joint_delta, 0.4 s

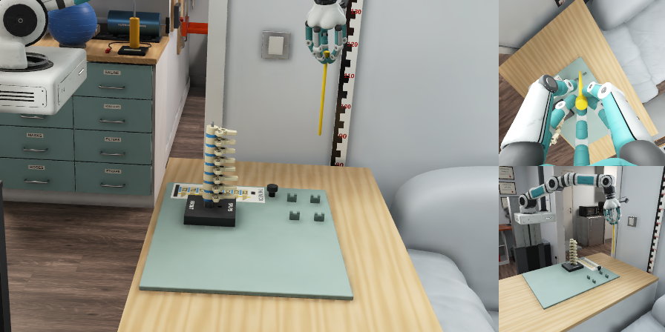R joints -24 63 32 6 74 112, 771 339 417, 13 16 -98, 2 -99 -16, 20, tips 0 -26 147, 13 -4 146, 8 11 147, -9 11 147, -13 -5 147. Torso joints 891. Base. Camera 529 -1547 802, 3 94 -35, 100 -1 6

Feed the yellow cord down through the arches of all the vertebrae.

R501356728493432282484t500510500i494502501m496494500r506493501l501500500
